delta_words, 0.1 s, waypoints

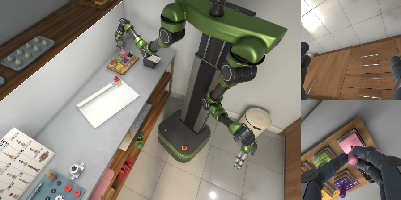R -305 1000 1364, 0 100 5, 86 -2 52, 6, tips 0 -12 146, 12 12 147, -12 11 147. L 532 1024 301, 9 90 -42, 84 16 52, 126, tips 0 75 145, 12 -74 147, -12 -74 147. Base. Camera 1119, -2 81 59, 100 3 0

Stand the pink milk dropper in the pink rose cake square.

R down 3 tipaway 1 close 6t500505498i500497499m500496498 L near 1 tipaway 0 B500500501
